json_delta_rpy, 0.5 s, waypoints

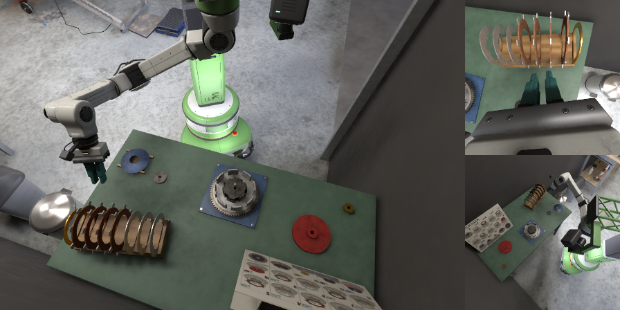R 686 -492 216, 53 -8 -85, -18 -98 -1, 16. Base. Camera 1136 -158 970, -49 13 -86, 24 97 1

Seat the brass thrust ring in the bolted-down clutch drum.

{"arm": {"position": {"x": 9.3, "y": -108.6, "z": -19.1}, "rotation": {"roll": -0.7, "pitch": 0.1, "yaw": -9.1}}}
